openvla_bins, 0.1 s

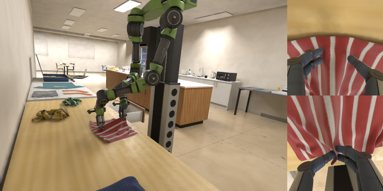R -159 172 1206, -8 97 21, -49 -22 84, 0, tips 0 -7 141, 12 9 144, -12 9 145. L -313 216 1119, -6 98 19, -50 -19 84, 57, tips 0 38 145, 12 -36 147, -12 -36 147. Base. Camera 1309, 7 -98 -21

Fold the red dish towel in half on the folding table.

128 128 128 128 128 128 0 128 128 128 128 128 128 128 128 128 127 130 128 128 128 128 116 128 128 128 128 128 128 128 128 128 128 128 128
